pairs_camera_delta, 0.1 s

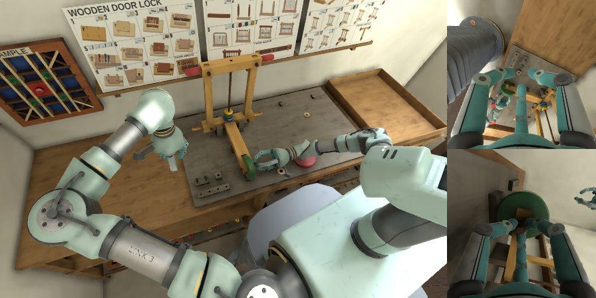R 153 71 1033, -95 29 -8, -17 -75 -64, 15, tips 0 -16 146, 13 7 146, -13 7 146. L -159 34 717, -2 56 83, -96 -24 14, 28, tips 0 22 146, 19 -11 146, -19 -11 146. Base. Camera 1780, 2 -56 -83

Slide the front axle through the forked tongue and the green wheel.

R: position x=+2 y=+0 z=+2 rotation rx=+0.0 ry=+0.0 rz=+0.1 grip=-14 thumb thumb_x=+0 thumb_y=+9 thumb_z=-4 index index_x=-13 index_y=-7 index_z=-7 middle middle_x=+12 middle_y=-6 middle_z=-6 | L: grip=-1 thumb thumb_x=+0 thumb_y=+0 thumb_z=+0 index index_x=+0 index_y=+0 index_z=+0 middle middle_x=+0 middle_y=+0 middle_z=+0 | base forward=+0 left=+0 turn_left=+0.0
